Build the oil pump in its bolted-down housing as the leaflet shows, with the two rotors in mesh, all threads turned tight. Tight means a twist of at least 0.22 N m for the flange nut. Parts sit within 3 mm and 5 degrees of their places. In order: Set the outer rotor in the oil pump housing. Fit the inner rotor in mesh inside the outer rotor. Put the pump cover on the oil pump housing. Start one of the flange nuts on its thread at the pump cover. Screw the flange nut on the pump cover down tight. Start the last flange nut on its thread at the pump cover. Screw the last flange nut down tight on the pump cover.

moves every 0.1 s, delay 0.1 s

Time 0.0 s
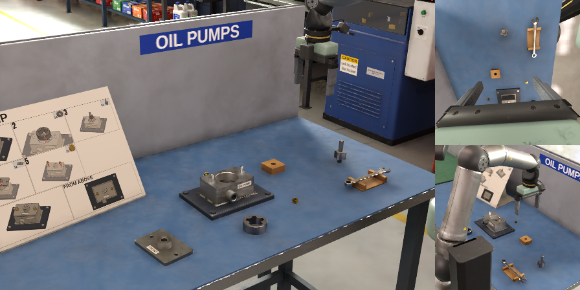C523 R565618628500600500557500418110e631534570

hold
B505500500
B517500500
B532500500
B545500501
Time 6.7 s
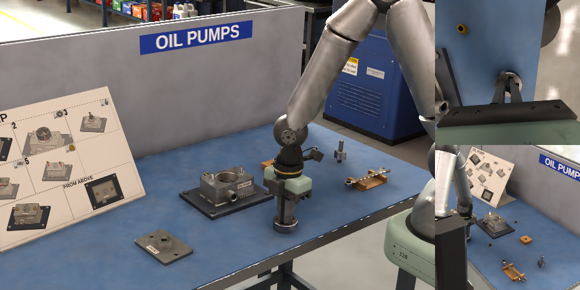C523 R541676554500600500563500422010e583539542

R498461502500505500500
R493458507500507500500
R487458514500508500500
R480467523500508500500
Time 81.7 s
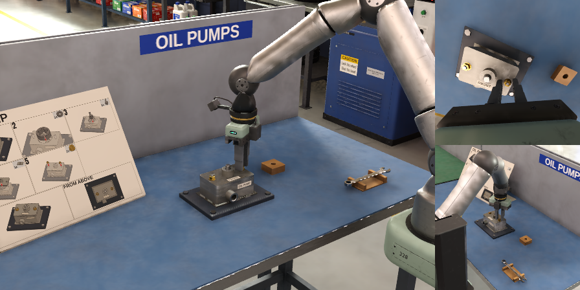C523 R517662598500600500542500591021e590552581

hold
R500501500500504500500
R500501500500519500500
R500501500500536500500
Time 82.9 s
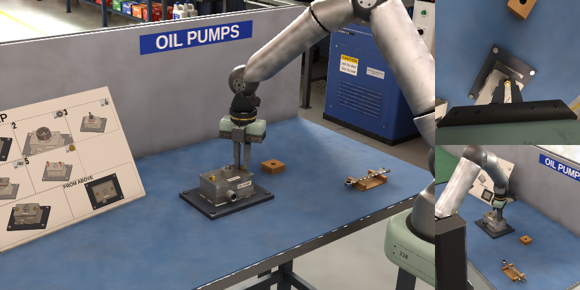C523 R517662598500600500591500458012e582548568

R500501500500558500500
R500501500500559500500
R500501500500559500500
R500501500500558500500
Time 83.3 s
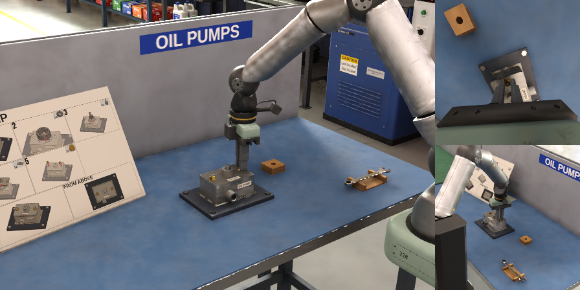C523 R517662598500600500524500403012e579547562

R500501500500558500500
R500501500499558500500
R500501499499558500500
R500501499500558500500
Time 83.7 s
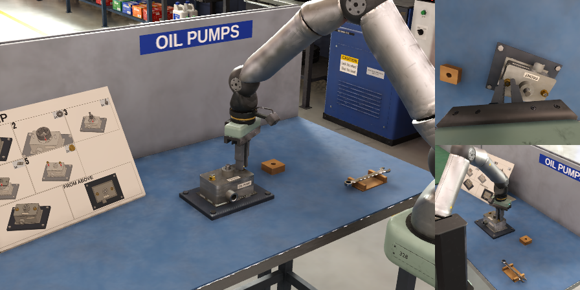C523 R517662598500600500439500421012e574547556

R500501499500558500500e492502488
R500501499500558500500
R500501500499558500500
R500501499499558500500
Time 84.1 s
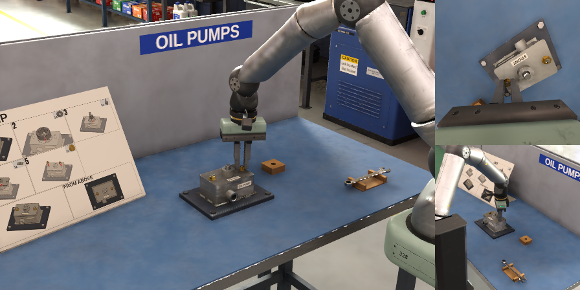C523 R517662598500600500400500498012e570548550

R500501499500558500500
R500501499500558500500
R500501499500558500500
R500501500500558500500
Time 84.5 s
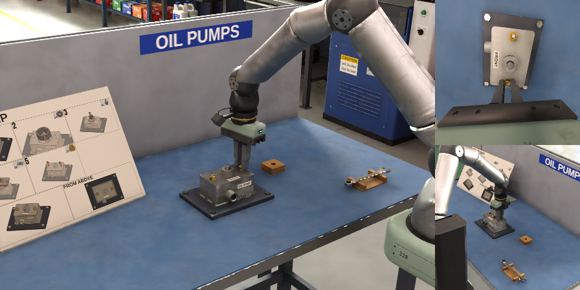C523 R517662598499600500436500576012e566550543

R500501500500558500500
R500501500500555499500e489507487
R500501500500541499500
R500501500500525500510
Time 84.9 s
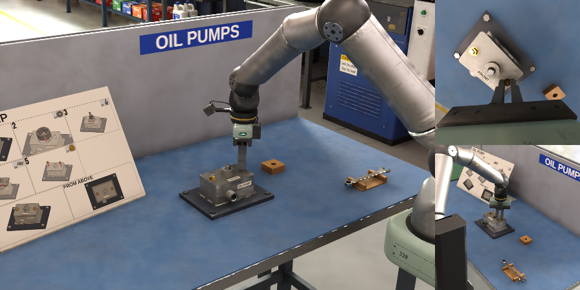C523 R517662598500600500517500599012e560553537

R500501500500512500500
hold
hold
R500499499500500500500
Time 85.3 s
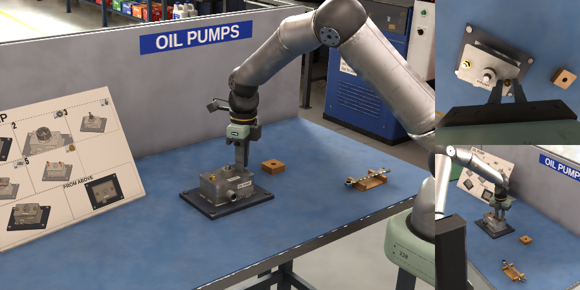C523 R517662598500600500540500592022e559554535

hold
R500500500
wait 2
R500500500500482500500
R500500500500462500500
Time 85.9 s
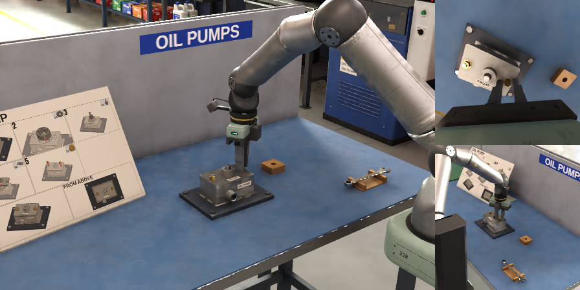C523 R517662598500600500540500592022e559554535

R500500501500451500500
R500500500500445500500
R500500500500442500500
R500500500500442500500
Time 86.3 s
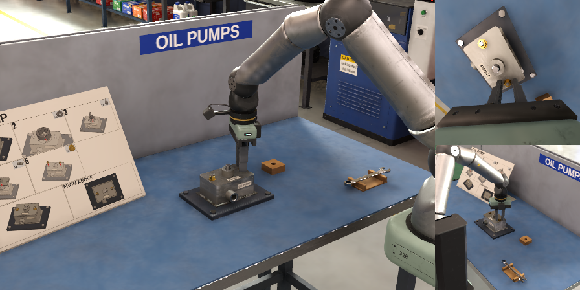C523 R517662598500600500472500596022e563551540

R500500500500442500500
R500500500500442500500
R500500500500442500500
R500500500499442500500
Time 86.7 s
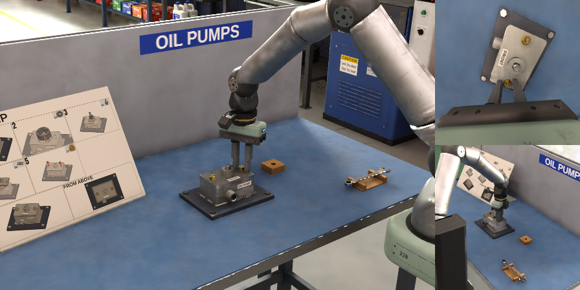C523 R517662598500600500407500538022e568549546

R501500500499442500500
R500500500500442500500
R500500500500442500500e512498516
R500500500500442500500
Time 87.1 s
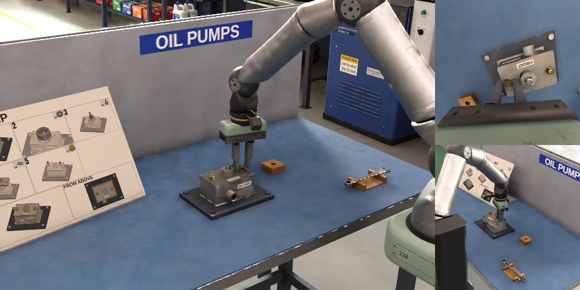C523 R517662598500600500412500452022e572548553

R500499501500442500500
R500500499500441500500
R500500500500442500500
R500500500500442500500
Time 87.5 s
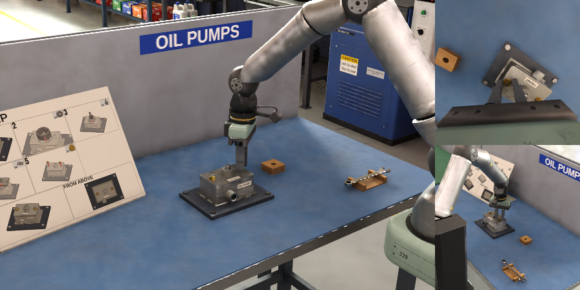C523 R517662598500600500483500401022e577547559

R500500500500442500500
R500501500500442500500
R500500500500442500500
R500500500500442500500e511503518
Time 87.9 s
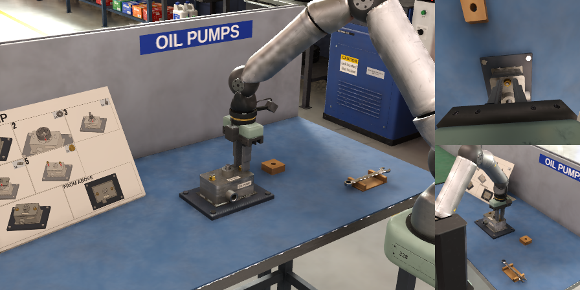C523 R517662598500600500566500425022e581548565

R500500500500442500500
R501500501500442500500
R500500500500442500500
R500500500500442500500
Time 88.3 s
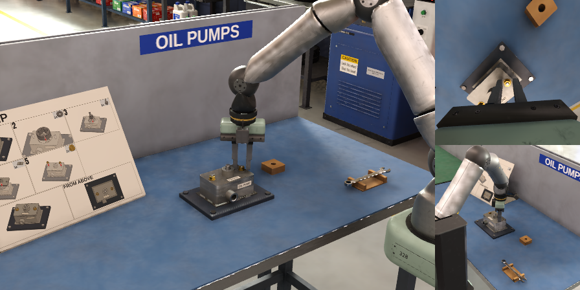C523 R517662598500600500600500505022e585549573

R500500500500442500500
R500501500500444500500
R500500500500458500500
R500500500500475500478
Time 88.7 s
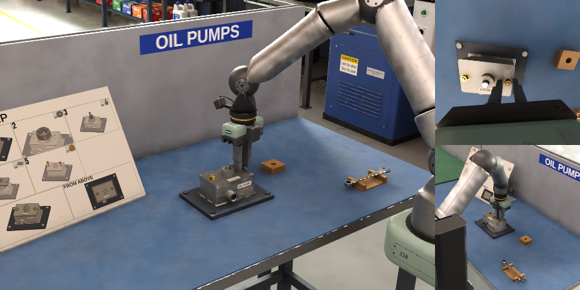C523 R517662598500600500560500580022e589552579

R500500500500489500500
hold
R500500500
R500500500500503500500
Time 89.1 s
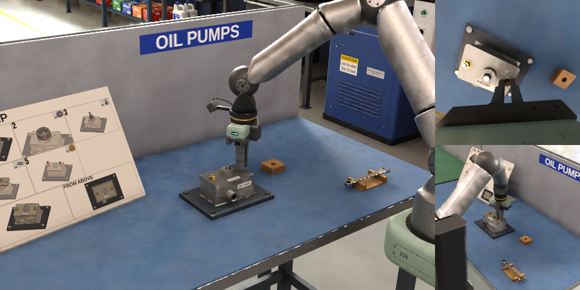C523 R517662598500600500540500592012e590552581

R500500500500518500500
R500500500500536500500
R500500500500548500500
R500500500500555500500
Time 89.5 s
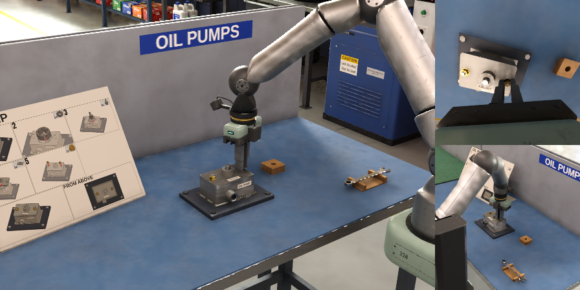C523 R517662598500600500564500577012e589551579

R500500500500558500500e492495486
R500500500500558500500
R500500500500558500500
R500500500500558500500
